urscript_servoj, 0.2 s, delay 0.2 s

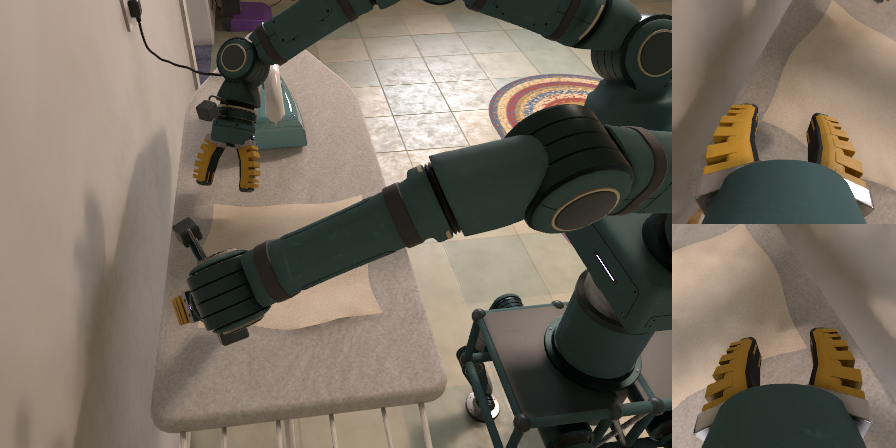R joints 1 62 -11 58 36 53 84, 752 -129 934, 24 60 -77, 93 -37 0, 53. L joints 2 66 -8 49 32 58 86, 765 123 935, 20 -61 -77, -95 -32 0, 53. Torso joints 105. Camera 671 619 1514, -10 -73 -68, -99 13 0
servoj([0.0157, 1.0818, -0.1894, 1.0124, 0.6306, 0.9237, 1.4585]) # right
rq_move(99) # right
servoj([0.0391, 1.1563, -0.1441, 0.8527, 0.5550, 1.0189, 1.5018]) # left
rq_move(99) # left
set_torso([0.105])

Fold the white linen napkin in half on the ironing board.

servoj([0.0095, 1.1336, -0.1862, 0.9800, 0.6378, 0.9006, 1.4716]) # right
rq_move(103) # right
servoj([0.0293, 1.2151, -0.1407, 0.8055, 0.5580, 1.0004, 1.5128]) # left
rq_move(103) # left
